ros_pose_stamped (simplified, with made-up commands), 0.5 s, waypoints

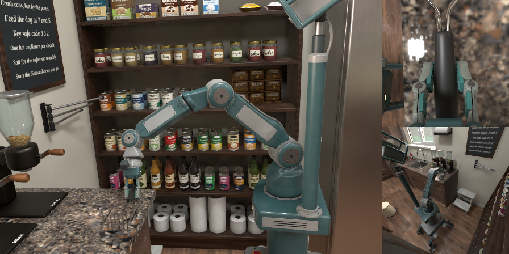R 558 300 25, -9 48 -87, 98 18 -1, 24. Base. Camera 99 1253 565, 23 -93 -28, -97 -22 -5
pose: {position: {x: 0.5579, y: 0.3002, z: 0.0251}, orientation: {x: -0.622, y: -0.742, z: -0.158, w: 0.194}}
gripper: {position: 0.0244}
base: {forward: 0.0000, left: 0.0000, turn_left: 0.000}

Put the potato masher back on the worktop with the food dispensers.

pose: {position: {x: 0.5600, y: 0.3014, z: 0.0141}, orientation: {x: -0.622, y: -0.741, z: -0.161, w: 0.194}}
gripper: {position: 0.0000}
base: {forward: 0.0000, left: 0.0001, turn_left: 0.000}
